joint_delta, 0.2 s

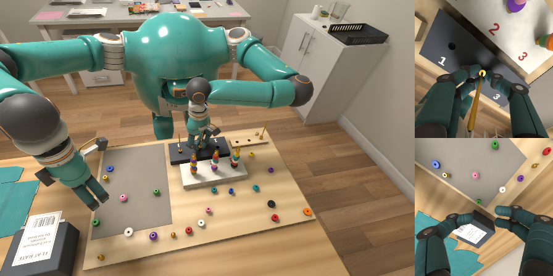R joints 121 75 -79 87 105 -96 2, 560 -282 173, 0 0 -100, 79 61 0, 34, tips 0 -26 129, 12 25 131, -12 25 131. L joints 108 43 -69 121 -91 94 47, 373 18 55, 1 1 -100, 57 -82 0, 1, tips 0 9 145, 12 -13 147, -12 -4 145. Torso joints 380. Base. Camera 840 -95 622, -65 20 -74, 24 97 5

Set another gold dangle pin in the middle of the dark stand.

Rt500500500i500500500m500500500 L497499498498495498499499t500496498i500505498m500500500 B500500500
